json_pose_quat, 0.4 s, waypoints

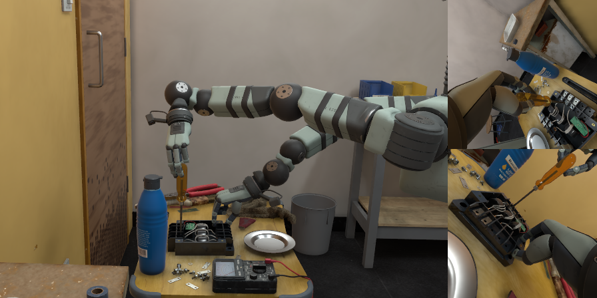R 523 265 31, 22 22 -95, 64 70 31, 7, tips 13 25 104, 13 51 106, 6 38 53, -9 36 46. L 553 390 197, -18 -7 -98, 57 -82 -4, 16, tips 13 -25 104, 20 -51 105, 5 -56 105, -9 -36 47. Camera -260 1230 566, 61 -75 -26, -77 -63 3
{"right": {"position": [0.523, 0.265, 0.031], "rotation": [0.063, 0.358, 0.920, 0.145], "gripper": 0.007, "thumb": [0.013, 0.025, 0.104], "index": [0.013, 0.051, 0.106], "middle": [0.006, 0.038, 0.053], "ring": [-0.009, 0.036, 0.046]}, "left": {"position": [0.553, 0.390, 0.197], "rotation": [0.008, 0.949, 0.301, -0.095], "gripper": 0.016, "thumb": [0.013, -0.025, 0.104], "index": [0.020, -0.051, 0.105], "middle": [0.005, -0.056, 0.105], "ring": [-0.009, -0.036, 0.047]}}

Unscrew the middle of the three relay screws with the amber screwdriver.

{"right": {"position": [0.524, 0.265, 0.028], "rotation": [0.061, 0.359, 0.920, 0.144], "gripper": 0.000, "thumb": [0.015, 0.045, 0.097], "index": [0.018, 0.026, 0.095], "middle": [0.005, 0.038, 0.053]}, "left": {"position": [0.553, 0.390, 0.209], "rotation": [0.006, 0.962, 0.256, -0.094], "gripper": 0.001, "thumb": [0.014, -0.042, 0.098], "index": [0.019, -0.047, 0.104], "middle": [0.004, -0.042, 0.099], "ring": [-0.009, -0.035, 0.047]}}
